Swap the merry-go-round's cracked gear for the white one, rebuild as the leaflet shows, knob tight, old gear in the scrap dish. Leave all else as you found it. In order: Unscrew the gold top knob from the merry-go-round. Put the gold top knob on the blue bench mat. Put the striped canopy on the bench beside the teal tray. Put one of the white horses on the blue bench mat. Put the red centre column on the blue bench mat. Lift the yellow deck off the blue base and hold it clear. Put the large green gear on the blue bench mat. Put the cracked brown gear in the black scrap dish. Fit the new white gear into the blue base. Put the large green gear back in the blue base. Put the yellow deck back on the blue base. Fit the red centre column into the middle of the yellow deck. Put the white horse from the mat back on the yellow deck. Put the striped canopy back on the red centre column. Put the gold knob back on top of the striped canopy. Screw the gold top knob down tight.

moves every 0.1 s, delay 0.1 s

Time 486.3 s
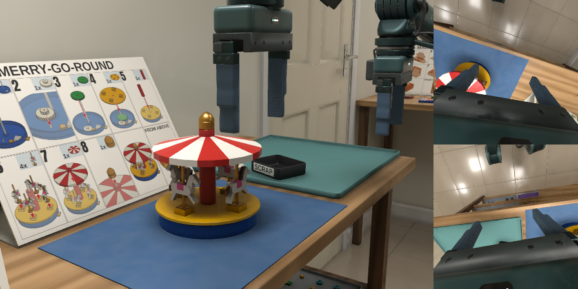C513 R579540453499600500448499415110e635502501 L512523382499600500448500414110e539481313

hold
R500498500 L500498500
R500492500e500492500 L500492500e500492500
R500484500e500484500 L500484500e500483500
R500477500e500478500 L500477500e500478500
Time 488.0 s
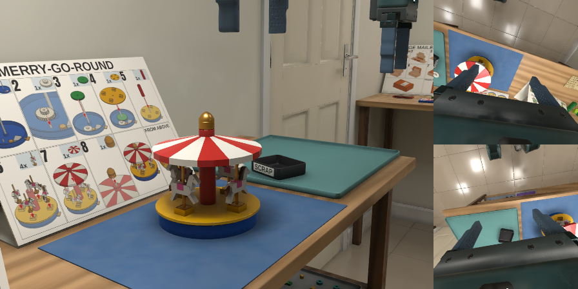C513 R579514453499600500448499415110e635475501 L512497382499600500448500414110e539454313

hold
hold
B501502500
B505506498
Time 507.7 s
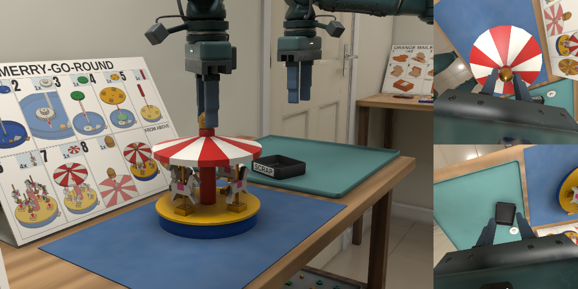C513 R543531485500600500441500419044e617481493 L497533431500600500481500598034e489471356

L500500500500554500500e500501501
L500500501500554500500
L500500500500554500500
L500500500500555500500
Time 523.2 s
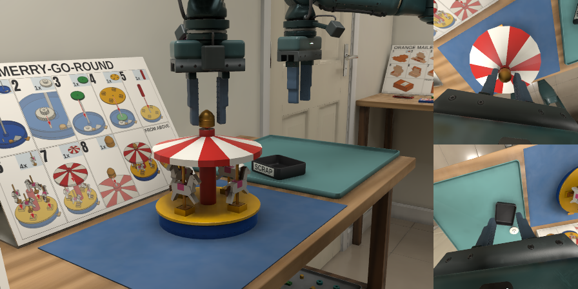C513 R543531485500600500441500419044e617481493 L497532431499600500596501528034e488474356

hold
hold
L501500500500496500500
L501501500500478500500
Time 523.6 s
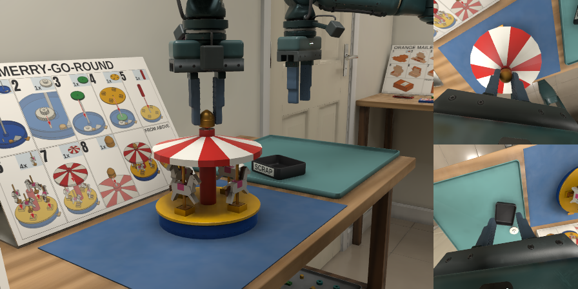C513 R543531485500600500441500419044e617481493 L497532431499600500596501528025e488474356

L501502500500458500500e501497502
L501502500500448500500
L501503500500445500500
L501503500500444500500
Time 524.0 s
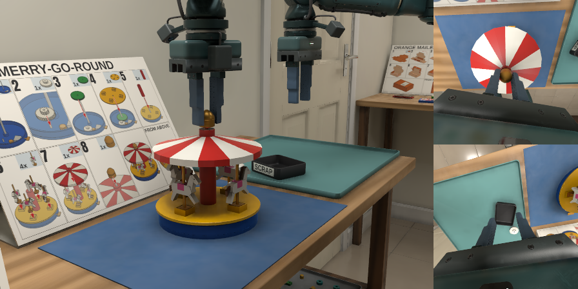C513 R543531485500600500441500419044e617482493 L497532431499600500571501570025e488473356

L501503500500445500500e500498499
L501503500501445500500
L501503500501445500500e500496499
L501503500500444500500
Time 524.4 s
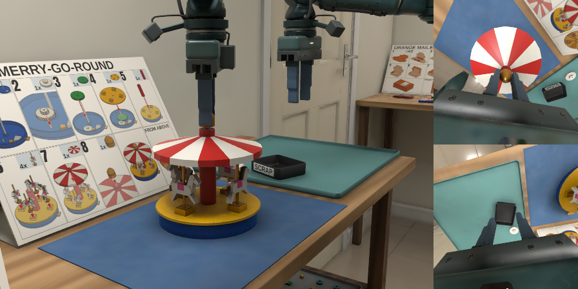C513 R543531485500600500441500419044e617481493 L497532431499600500500500600025e488472356

L501503500500444499500
L501503500500445499500e500499499
L501503500500445500500
L501502500500445500500e501495500
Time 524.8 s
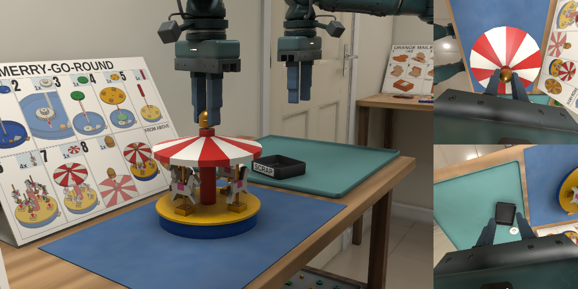C513 R543531485500600500441500419044e617481493 L497532431499600500435499576025e489471356

L501502500500446500500
L501503500500445500500
L501503499501445500500e500497500
L501503499501446500500
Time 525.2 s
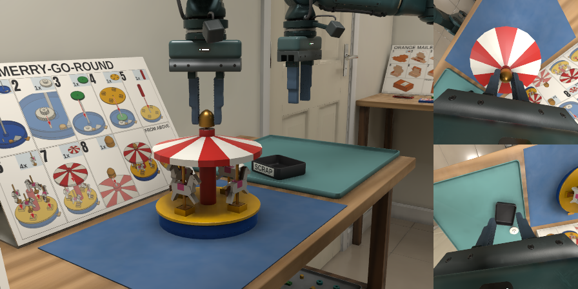C513 R543531485500600500441500419044e617481493 L497532431499600500400499497025e489469356

L501503499500445500500
L502502499500445500500e501496501
L502502500500445499500
L502502500500445499500e502494502
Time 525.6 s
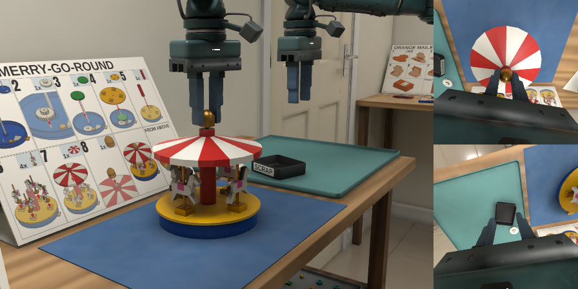C513 R543531485500600500441500419044e617481493 L497532431499600500425499434025e489468356

L502502500500446500500
L502502500500445500500
L502502500501445499500
L502502500501444499500e501494500
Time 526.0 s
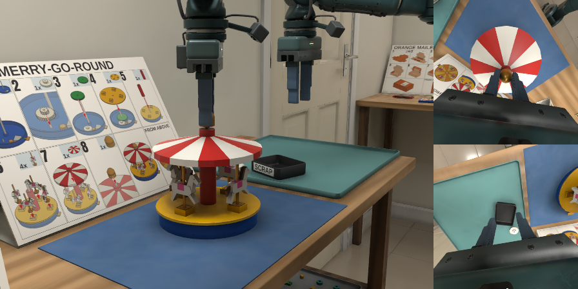C513 R543531485500600500441500419044e617481493 L497532431499600500503500400025e490465357

L502502500500445500500
L501502500500445500500
L501502500500449500500e502495500
L501498500500468500500
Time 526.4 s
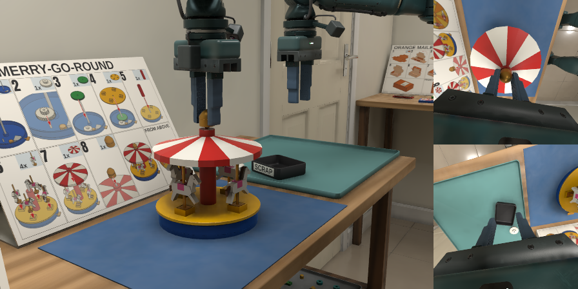C513 R543531485500600500441500419044e617481493 L497532431499600500574501433025e490463357

L501495500500488500500
L501494500
hold
hold
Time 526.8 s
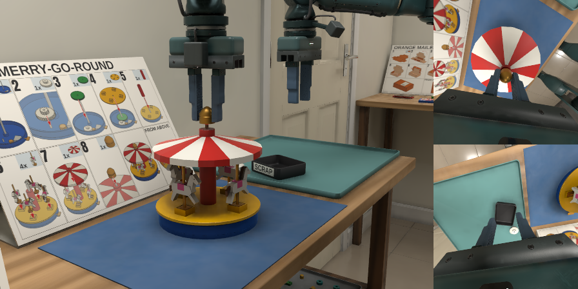C513 R543531485500600500441500419044e617482493 L497531431499600500590501456025e491461357

hold
hold
hold
L500491498
L500483495
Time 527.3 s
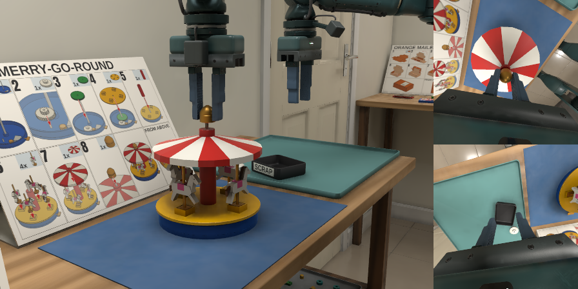C513 R543531485500600500441500419044e617481493 L497530431499600500590501456025e491461357

L500485493500503500500
R499500498 L500495490500507500500
R492499491 L500504483500512499500
R483498482 L499508476500515499500
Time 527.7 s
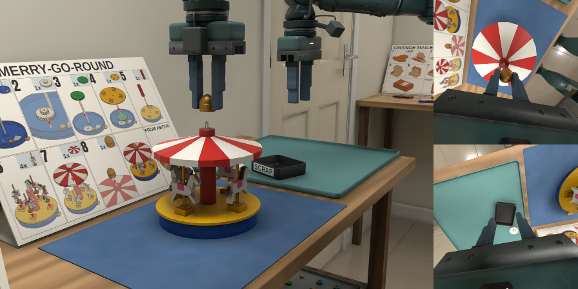C513 R543531485500600500441500419044e617481493 L497526428499600500587501450025e490459354

R474497471 L500511470500518500500e490502474
R468496464 L500511468500519500500e491501472
R465496460 L500511467500519500500e492501470
R464496459 L500511467500519499500
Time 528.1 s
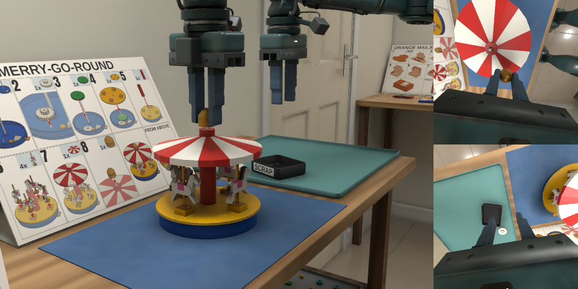C513 R531529472500600500441500419044e606481491 L497530415499600501571501429025e486460343

R464496459 L500511467500520500500
R463496459500500501500e458494480 L500511467499520500500
R464496460 L500511470499519500500
R464496460 L500511474500519499500
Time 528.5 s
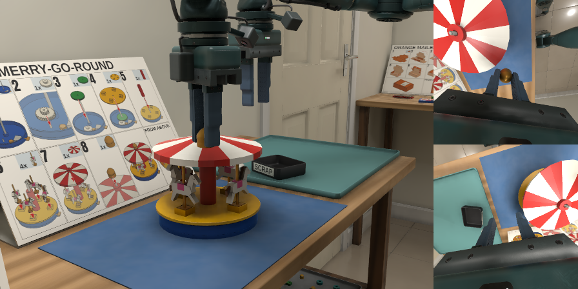C513 R516528455500600500441500419044e588480484 L497535402499600500548501412025e483462330

R465497460 L500511477500519499500
R466497461 L500511480500519500500
R471497467 L500511483500516500500
R476497473 L500513486500512500500
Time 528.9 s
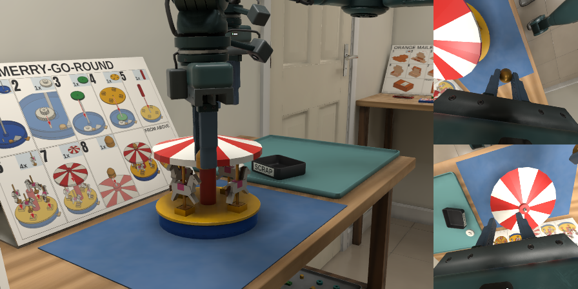C513 R502526438500600500441500419044e571478471 L496539392500600501522501402025e483465320

R483498481 L500524484500507500500
R489498488 L500536481e499515488
R494499494 L500546485e498517495
L500550492e498522505
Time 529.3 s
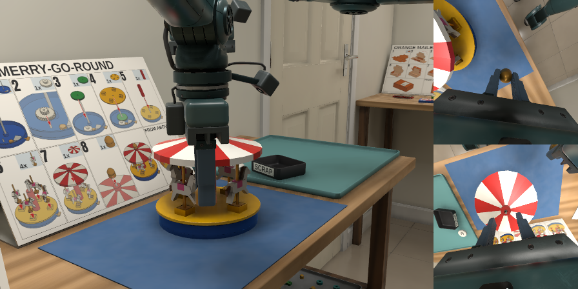C513 R495525431500600500441500419044e564477462 L496551385500600501513501401025e482470315

L500546497e498522509
L500538499e498519508
L500525500e499512507
R500501500 L501518499
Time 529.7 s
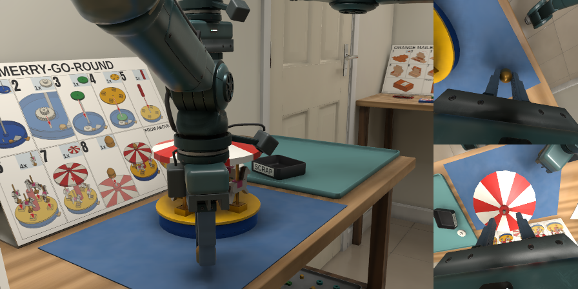C513 R495525431500600500441500419044e563477461 L496569384500600501513501401025e481478318

L500509500
hold
hold
hold
R502507500 L500501501500500500517
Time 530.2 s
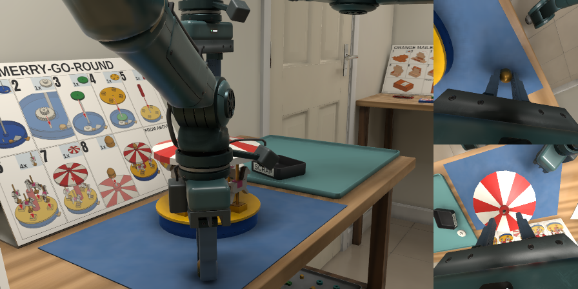C513 R495525431500600500441500419044e563477461 L496572384499600501514501401025e481481319

R504514500
R503520500
R501521500 L499498500
R501519500 L500488499
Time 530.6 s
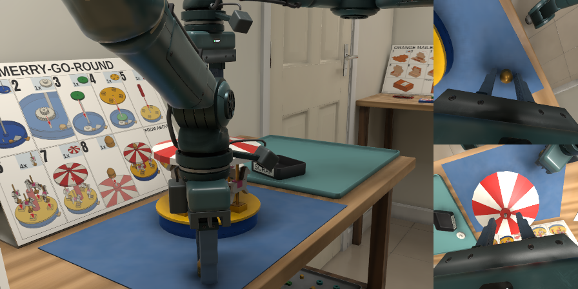C513 R496530431500600500441500419044e564480462 L496573384499600501514501401042e481481319

R501514500 L500477500
R500507500 L499472500500501500500
R500503500500500500460 L497473500500502500500
R500500500500500500460 L497480500500507500500
